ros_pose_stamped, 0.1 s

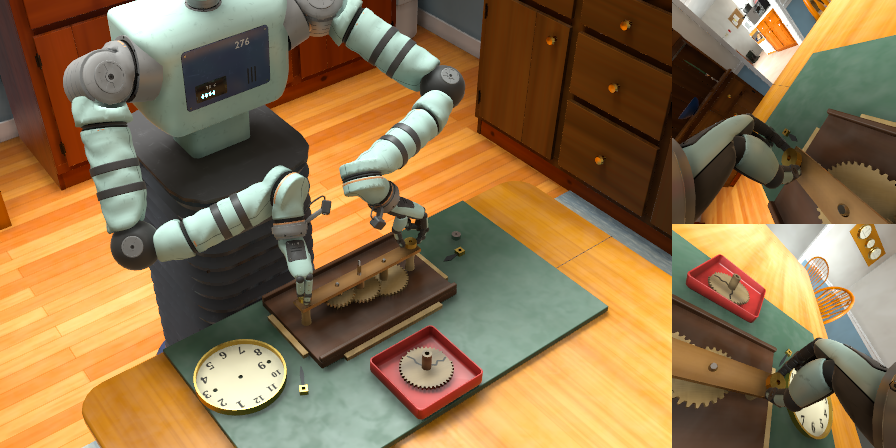R 414 -60 104, 0 0 -100, 90 -43 0, 11, tips 14 24 104, 13 56 105, 5 38 53. L 415 195 103, 0 0 -100, -26 -97 0, 10, tips 12 -24 104, 14 -56 105, 5 -37 53. Base. Camera 1453 -682 1264, -64 43 -63, 58 81 -3
right_pose: {position: {x: 0.4143, y: -0.0599, z: 0.1043}, orientation: {x: -0.845, y: -0.535, z: 0.001, w: 0.001}}
right_gripper: {position: 0.0105}
right_thumb: {thumb_x: 0.0138, thumb_y: 0.0236, thumb_z: 0.1043}
right_index: {index_x: 0.0133, index_y: 0.0558, index_z: 0.1052}
right_middle: {middle_x: 0.0050, middle_y: 0.0376, middle_z: 0.0531}
left_pose: {position: {x: 0.4148, y: 0.1954, z: 0.1032}, orientation: {x: 0.991, y: -0.131, z: 0.000, w: 0.001}}
left_gripper: {position: 0.0104}
left_thumb: {thumb_x: 0.0118, thumb_y: -0.0238, thumb_z: 0.1040}
left_index: {index_x: 0.0141, index_y: -0.0560, index_z: 0.1051}
left_middle: {middle_x: 0.0055, middle_y: -0.0374, middle_z: 0.0529}
base: {forward: 0.0000, left: 0.0000, turn_left: 0.000}

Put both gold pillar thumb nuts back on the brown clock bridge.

right_pose: {position: {x: 0.4142, y: -0.0601, z: 0.1042}, orientation: {x: -0.835, y: -0.550, z: 0.001, w: 0.001}}
right_gripper: {position: 0.0000}
right_thumb: {thumb_x: 0.0148, thumb_y: 0.0316, thumb_z: 0.1023}
right_index: {index_x: 0.0143, index_y: 0.0478, index_z: 0.1032}
right_middle: {middle_x: 0.0050, middle_y: 0.0371, middle_z: 0.0534}
left_pose: {position: {x: 0.4154, y: 0.1957, z: 0.1031}, orientation: {x: 0.994, y: -0.114, z: -0.001, w: 0.001}}
left_gripper: {position: 0.0000}
left_thumb: {thumb_x: 0.0128, thumb_y: -0.0308, thumb_z: 0.1020}
left_index: {index_x: 0.0141, index_y: -0.0480, index_z: 0.1031}
left_middle: {middle_x: 0.0055, middle_y: -0.0375, middle_z: 0.0528}
base: {forward: 0.0001, left: 0.0000, turn_left: 0.000}
